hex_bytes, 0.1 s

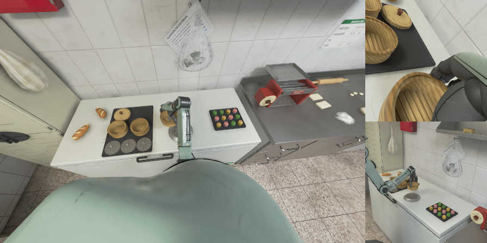R -101 724 531, -1 100 1, -72 -1 70, 115, tips 19 -19 143, 28 132 146, 5 130 147, -16 125 146. Base. Head 26 56. Camera 847, 0 83 56, 100 0 0

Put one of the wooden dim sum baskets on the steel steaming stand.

7CF6BF84B800800800000800800800800800800800800800800800800800800800800800
